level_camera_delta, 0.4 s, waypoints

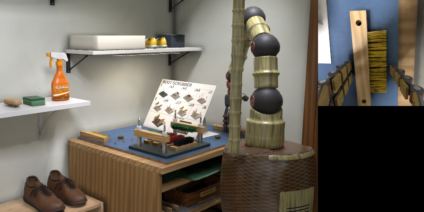R 403 498 2289, 1 100 -1, 71 0 71, 80. Base. Camera 541, 0 17 99, 100 -1 0

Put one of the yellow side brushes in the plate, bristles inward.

R500506500501501500472 B500500500
